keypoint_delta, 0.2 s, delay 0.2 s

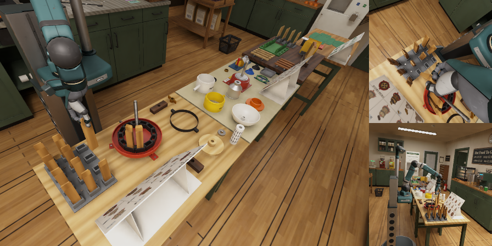R -255 492 432, 51 80 -32, -67 60 43, 0, tips 18 53 118, 23 62 91, 5 63 94. Base. Camera 1585, 10 71 70, 99 -13 0

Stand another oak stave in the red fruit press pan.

R547460491523498631513504603t500504498i500500500m500500500
